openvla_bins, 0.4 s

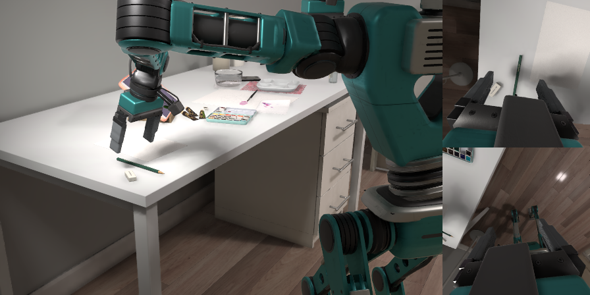R 251 -249 1259, 0 94 34, 98 -7 21, 94. L -207 -16 1153, -28 83 49, 60 -24 76, 94. Camera 1186, 0 -94 -34

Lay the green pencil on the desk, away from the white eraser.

128 128 128 128 128 128 255 134 138 133 132 126 126 255
